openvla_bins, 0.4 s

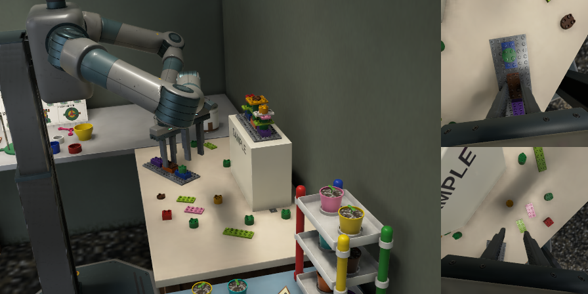R -91 24 1749, 5 91 41, -72 32 -62, 48. L -203 62 2015, 5 91 41, -73 31 -61, 31. Base. Camera 911, -5 -91 -41

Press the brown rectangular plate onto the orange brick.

128 128 128 128 128 128 96 128 129 128 128 128 128 1 128 128 128
